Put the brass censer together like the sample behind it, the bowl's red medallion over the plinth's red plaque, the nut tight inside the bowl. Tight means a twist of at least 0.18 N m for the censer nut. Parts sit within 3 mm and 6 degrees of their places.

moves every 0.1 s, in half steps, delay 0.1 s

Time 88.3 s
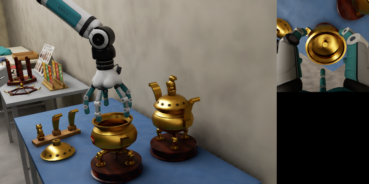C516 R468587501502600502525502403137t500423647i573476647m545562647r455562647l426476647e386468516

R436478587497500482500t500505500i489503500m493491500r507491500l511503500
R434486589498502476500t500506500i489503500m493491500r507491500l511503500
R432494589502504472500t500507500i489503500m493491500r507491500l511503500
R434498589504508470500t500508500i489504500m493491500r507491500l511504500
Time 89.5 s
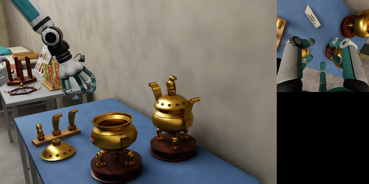C516 R440584542536593504519497402070t500453647i539487647m524533647r476533647l462487647e353447533

R498500498t500506500
Rt500503499i496501499m497496499r503497499l504501499
Ri499500500m499500500r500499500l501500500 B500498500
Rt500502500 B502491500
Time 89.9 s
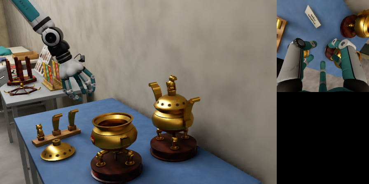C516 R440584542536593504519497402060t500460647i535488646m522530647r478530646l465488646e353447533

Ri501500500m501501500r499501500l499500500 B504481500
Rl499500500 B507471500
B509462500
B510454500
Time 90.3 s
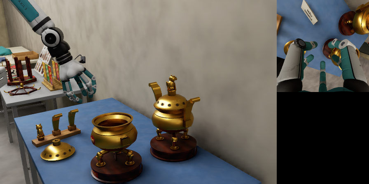C516 R442584532536593504519497402060t500462647i536488646m522530647r478530646l464488646e355447525

B511447500
B513442501
B514438501
B514435500
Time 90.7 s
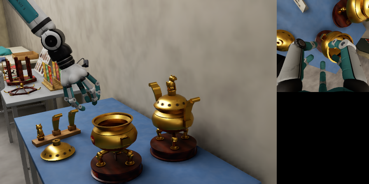C516 R449584509536593504519497402060t500462647i536488646m522530647r478531646l464488646e361447503

B514434500
B514435500
B513438500
B513442500
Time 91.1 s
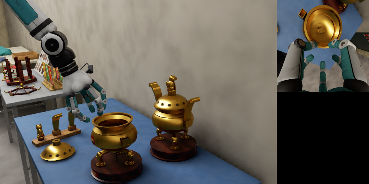C516 R459584477536593505519497402060t500462647i536488646m522530647r478531646l464488646e371447468

B512447500
R498498500 B510453500
B508461501
B507469501
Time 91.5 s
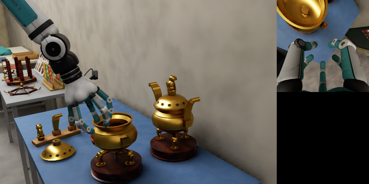C516 R464584458536593505519498402060t500462647i536488646m522530647r478531646l464488646e376447451

B505479500
B502489500
hold
hold
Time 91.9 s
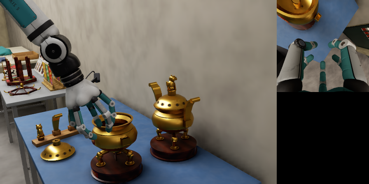C516 R466584450536593505519498402060t500462647i536488646m522530647r478531646l464488646e379447442

hold
hold
hold
hold
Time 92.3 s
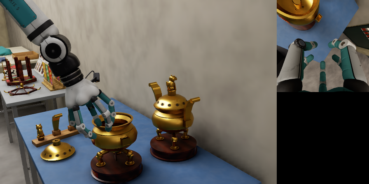C516 R466584451536593504519497402060t500462647i536488646m522530647r478531646l464488646e379447442

hold
hold
R489494511
R478492528
R463490551
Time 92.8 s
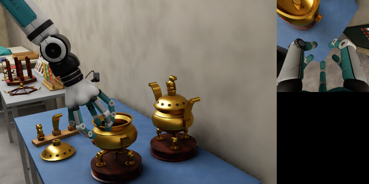C516 R465584452536593504519497402060t500462647i536488646m522530647r478531646l464488646e378447442

R449490572
R441498582
R440508586
R440518586
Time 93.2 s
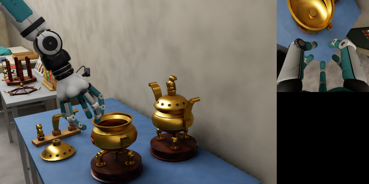C516 R455583467536593504519497402060t500462647i536488646m522530647r478531646l464488646e371445445

R442526584
R441534582500496502500
R443540580500494504500
R445548578503490508500
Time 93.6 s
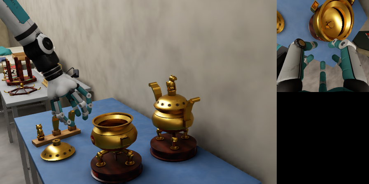C516 R443588486536593504520496402060t500462647i536488646m522530647r478531646l464488646e371446452

R447552578505488514500
R447552576509494517500
R447552576511502519500
R449554576511504517500
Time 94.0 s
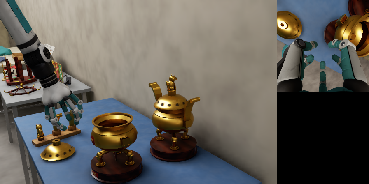C516 R429600505526596509526502404060t500462647i536488646m522530647r478531646l464488646e379452467

R449556576507504518500
R449556576497504520500
R449554578492504523500
R451552573488502523500
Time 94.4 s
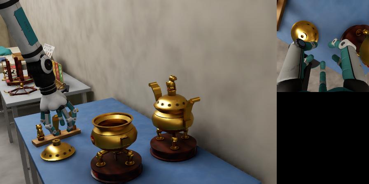C516 R419611520515598509523506403060t500462647i536488646m522530647r478531646l464488646e382458478

R456548565487500521500
R467538548491498515500
R480526527
R491512509502498502500
